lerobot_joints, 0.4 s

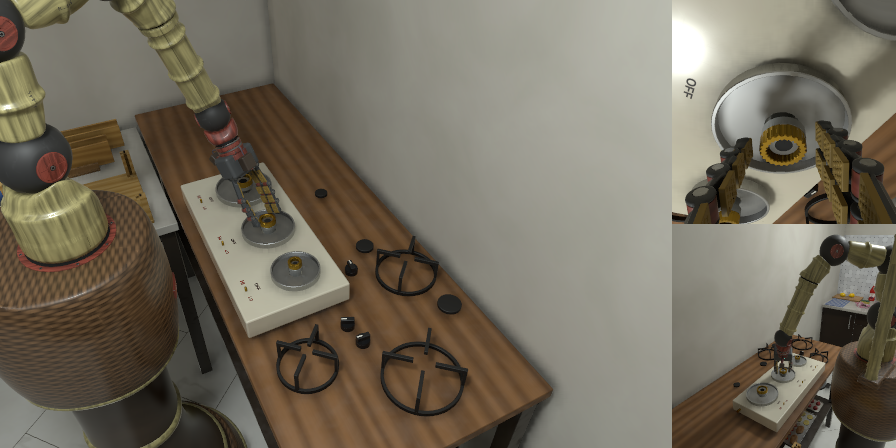R joints -41 2 69 87 -54 32 139, 435 190 123, 29 -32 -90, 75 66 0, 57. Torso joints 410. Base. Camera 339 -890 1008, 20 73 -66, 96 -27 -1
{"j1.pos": -40.7, "j2.pos": 2.5, "j3.pos": 69.0, "j4.pos": 87.3, "j5.pos": -54.0, "j6.pos": 32.5, "j7.pos": 138.8, "grip.pos": 43, "t1.pos": 409.6, "forward.pos": 0.0, "left.pos": 0.0, "turn_left.pos": 0.0}

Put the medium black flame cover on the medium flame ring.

{"j1.pos": -36.1, "j2.pos": 3.3, "j3.pos": 61.7, "j4.pos": 90.3, "j5.pos": -48.5, "j6.pos": 32.0, "j7.pos": 123.0, "grip.pos": 47, "t1.pos": 409.7, "forward.pos": -0.1, "left.pos": 0.0, "turn_left.pos": 0.0}
